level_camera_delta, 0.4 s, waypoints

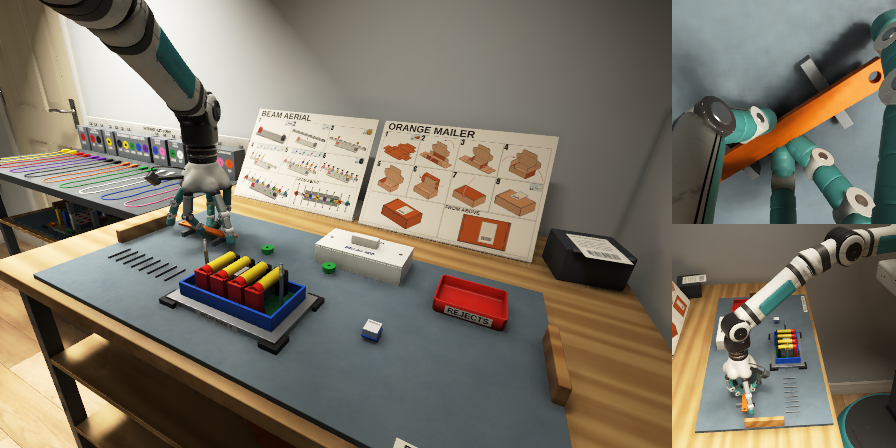R -273 304 686, 0 100 0, 44 0 90, 11, tips 0 -22 147, 90 -29 145, 6 7 147, -6 7 147, -90 -29 145. Base. Camera 338, 2 38 92, 100 -5 0

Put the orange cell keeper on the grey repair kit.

R500502500500500500489t500512495i501500500m492490493r507492494l500500500 B500500500
